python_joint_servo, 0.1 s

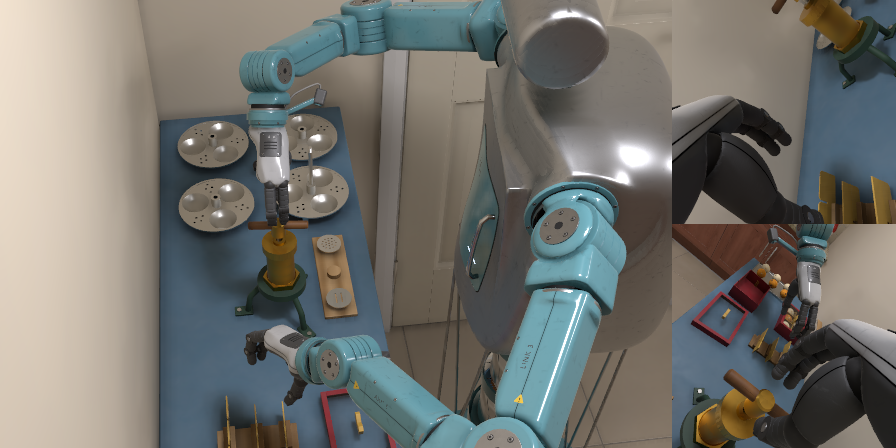R joints 71 32 -65 97 93 -71 -33, 445 -50 251, 1 3 -100, -1 100 3, 40, tips 15 19 124, 24 74 125, 6 75 125. L joints 55 69 -77 121 41 -30 16, 445 219 152, 31 -2 -95, -61 76 -22, 69, tips 15 -5 125, 24 -89 125, 6 -89 125. Torso joints 418. Base. Camera 344 1092 1386, 0 -70 -72, -100 0 0
right.servo_j([1.246, 0.558, -1.129, 1.692, 1.623, -1.245, -0.569])
right.gripper.move(0.040)
right.move_thumb(0.015, 0.019, 0.124)
right.move_index(0.024, 0.074, 0.125)
right.move_middle(0.006, 0.075, 0.125)
left.servo_j([0.960, 1.204, -1.349, 2.118, 0.712, -0.523, 0.272])
left.gripper.move(0.069)
left.move_thumb(0.015, -0.005, 0.125)
left.move_index(0.024, -0.089, 0.125)
left.move_middle(0.006, -0.089, 0.125)
torso.move(0.418)
base.move(0.000, 0.000, 0.000)

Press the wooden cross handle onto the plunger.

right.servo_j([1.238, 0.738, -1.085, 1.939, 1.504, -1.171, -0.330])
right.gripper.move(0.041)
right.move_index(0.024, 0.075, 0.125)
right.move_middle(0.006, 0.076, 0.125)
left.servo_j([0.959, 1.203, -1.348, 2.120, 0.708, -0.525, 0.274])
left.move_thumb(0.016, -0.005, 0.125)
